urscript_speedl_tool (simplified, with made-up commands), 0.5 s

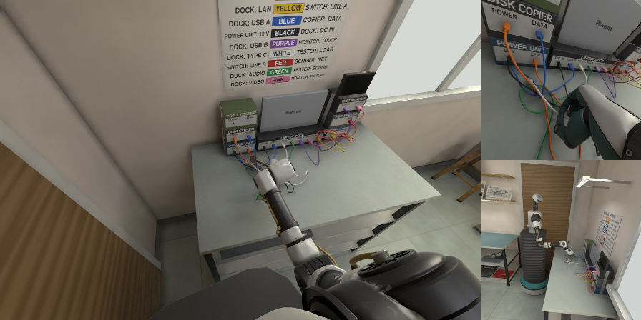R 118 666 514, -23 97 10, 38 0 93, 0, tips 18 39 106, 19 50 108, 7 43 72, -10 40 64, -21 39 58. Base. Head -21 47. Camera 1498, 0 74 68, 100 0 0

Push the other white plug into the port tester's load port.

speedl(in_tool([0.002, -0.001, -0.008, 0.00, 0.00, 0.00]), a=5)
rq_move(255)
set_thumb([0.000, 0.003, -0.003])
set_index([0.000, -0.003, -0.003])
set_middle([0.000, 0.000, -0.009])
set_ring([0.000, 0.000, -0.008])
set_little([0.000, 0.000, -0.006])
set_base([0.000, 0.000, 0.000])
set_head([0.00, 0.00])
